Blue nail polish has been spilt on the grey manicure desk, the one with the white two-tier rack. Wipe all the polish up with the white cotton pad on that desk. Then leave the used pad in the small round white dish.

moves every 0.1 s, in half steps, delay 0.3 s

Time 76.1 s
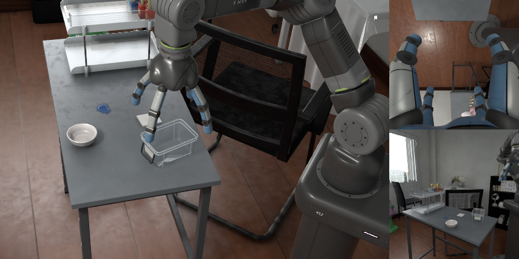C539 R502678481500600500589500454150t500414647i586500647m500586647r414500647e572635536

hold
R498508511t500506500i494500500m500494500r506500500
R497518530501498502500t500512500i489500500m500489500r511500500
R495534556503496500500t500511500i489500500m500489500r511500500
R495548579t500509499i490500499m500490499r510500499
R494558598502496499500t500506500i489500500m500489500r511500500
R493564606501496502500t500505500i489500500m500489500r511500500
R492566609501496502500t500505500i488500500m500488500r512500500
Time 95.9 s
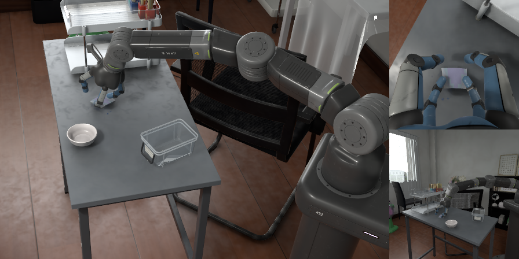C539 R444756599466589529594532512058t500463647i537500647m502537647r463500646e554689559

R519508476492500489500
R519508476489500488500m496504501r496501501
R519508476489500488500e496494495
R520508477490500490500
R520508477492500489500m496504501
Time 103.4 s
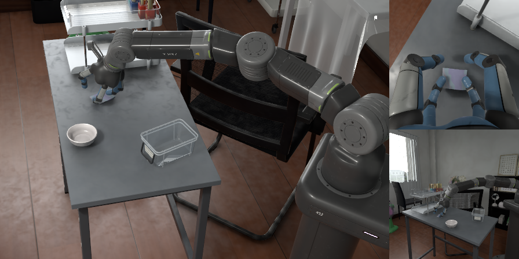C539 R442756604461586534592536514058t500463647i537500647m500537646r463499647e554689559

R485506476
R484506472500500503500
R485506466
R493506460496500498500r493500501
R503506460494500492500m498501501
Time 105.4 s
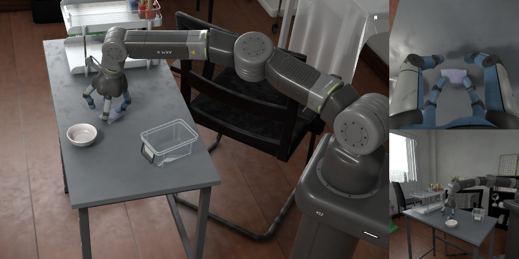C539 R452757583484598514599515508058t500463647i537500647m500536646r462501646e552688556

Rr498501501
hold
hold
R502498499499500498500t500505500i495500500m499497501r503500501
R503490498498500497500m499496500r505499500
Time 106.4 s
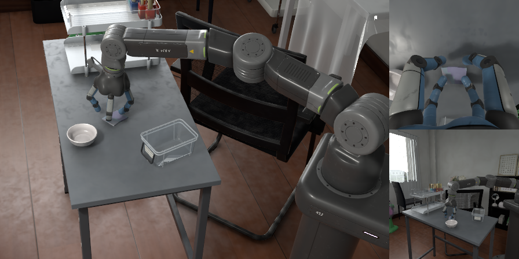C539 R455756580490599509599509507050t500468647i533500647m500534647r467500647e551688555

R510522490495500494500t500507498i491500497m500490497r510500497
R510518490496500495500t500494502i508500503m500507503r493500503
R513510488496500495500
R512504489t500494502r491500503
R507504492498500497500i506501502m500507502r492500502
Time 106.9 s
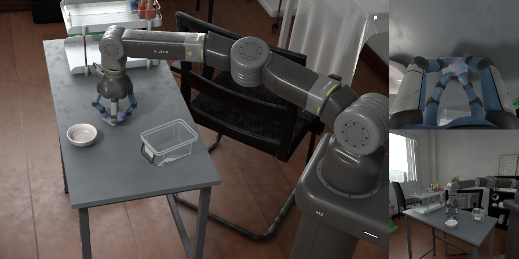C539 R459759576498600502600502507030t500476644i522500644m500522644r478500644e549690554

Rt500497501i505501502m500506502r493500502
Rt500497501i505501502m500506502r493500502
Rt500497502
Rt500497502m500504502r494501502
Rt500503501i497501501m500496501r503500501
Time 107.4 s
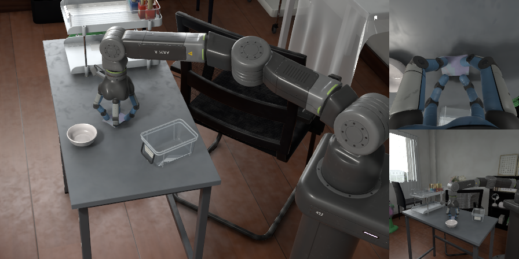C539 R461759575500600500600500507040t500472646i528499646m500528646r472500646e550690554

Rt500505500i496501500
Rt500506500i495501500m500492499r505500500
Rt500506500i494500500m500492499r506500500
Rt500506500i495500500m500493499r506500500
Rt500506500i495500500m500494500r505500500
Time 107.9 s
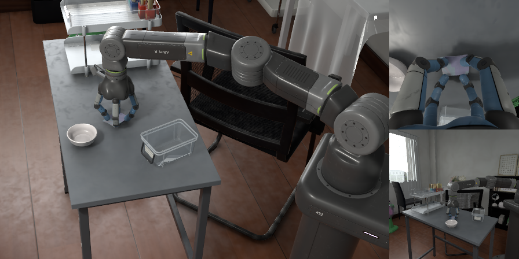C539 R461759575500600500600500507039t500473647i527500647m500529648r472500647e550690554

Rt500506500i494500500m500494500r506500500
Rt500506500m500495500r506500500
Rt500506500i494500500m500494500r506500500
Rt500506500i494500500m500494500r506500500
Rt500506499i494500499m500494499r506500499
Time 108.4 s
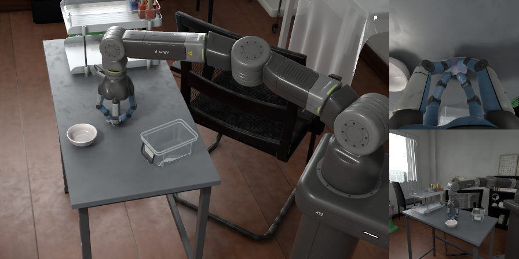C539 R461759575500600500600500507021t500482647i521500647m500519647r479500647e550690554

Rt500506499i493500499m500493499r506500499
Rt500506499i493500499m500493499r506500499
Rt500501499r506500499
Ri498500499m500492499r502500499
Rt500509495i488500494m500488493r511500494
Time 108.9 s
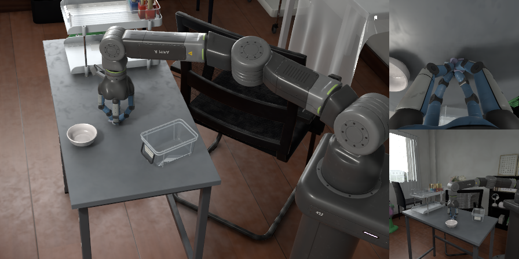C539 R461759575500600500600500507008t500489647i515500647m500513647r486500647e550690554

Rt500521488i472500482m500472481r528500482
Rt500531479i459501467m500460465r540500468
R502500499t500531476i458502463m502459461r543498463
R500486497
R498464494i460502465r541498464
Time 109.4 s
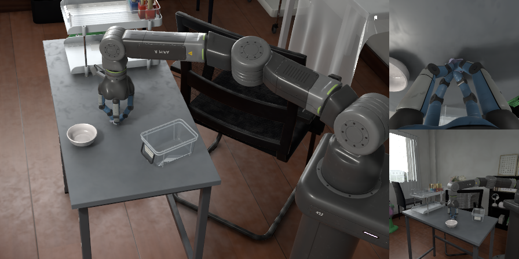C539 R461759575500600500600500507001t500491646i512498647m498508647r487502647e550690554

R493442490m503460463
R485434484
R480444477
R480464477
R486480485
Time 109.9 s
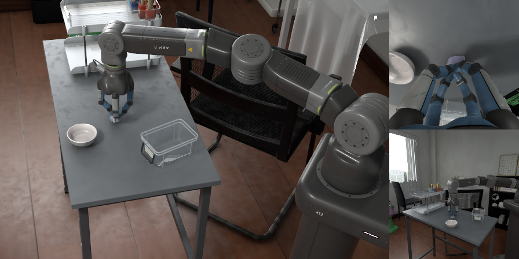C539 R461754574500600500600500507000t500493646i510498645m498507646r489502646e550688554

hold
hold
hold
hold
hold
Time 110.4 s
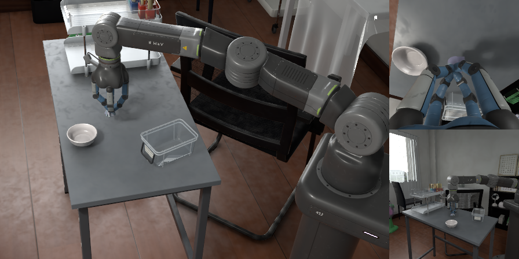C539 R458746570500600500600500507000t500493646i510498645m498507646r489502646e546686547

hold
hold
hold
hold
hold
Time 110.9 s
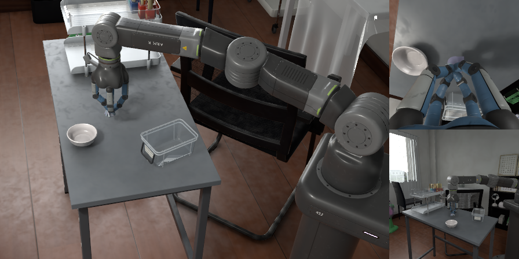C539 R457746570500600500600500507000t500493646i510498645m498507646r489502646e546686547

hold
hold
hold
hold
hold
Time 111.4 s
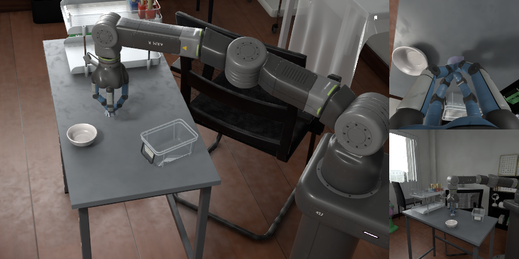C539 R457746570500600500600500507000t500493646i510498645m498507646r489502646e546686547

hold
hold
hold
R489492486502500506500
R476486468502500513500e515472516
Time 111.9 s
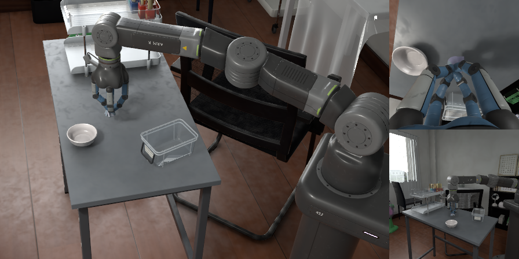C539 R457746570500600500600500507000t500493646i510498645m498507646r489502646e546686547

R457482447503500518500
R446486433503500518500
R438494422503500518500
R435502421504500519500
R445512431504500519500
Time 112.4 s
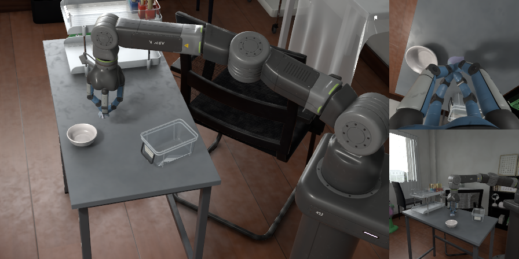C539 R453744565493600502600507507000t500493646i510498645m498507646r489502646e547683549

R457518447505500516500
R474514469502500513500
hold
hold
hold
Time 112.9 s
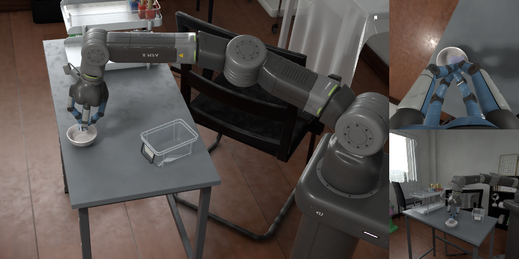C539 R441745550481598505598519507000t500493646i510498645m498507646r489502646e544683544

hold
R500514500
R500530500
R500540500
R498538501500498500500
